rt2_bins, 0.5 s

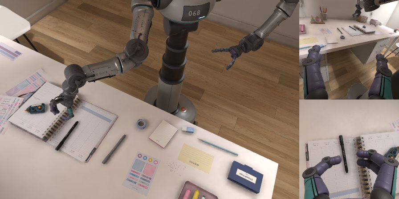R 330 -580 139, 27 -53 -80, -72 -66 19, 21, tips 0 -17 84, 8 16 84, -8 16 84. L 246 90 178, 20 -97 -16, -97 -22 9, 83, tips 0 50 96, 8 -49 97, -8 -49 97. Camera 809 -414 825, -55 19 -81, 29 96 3

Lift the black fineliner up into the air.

0 128 128 93 128 128 128 190 128 128 128 128 128 128 128 128 128 127 128 93 128 128 128 0 128 128 128 128 128 128 128 128 128
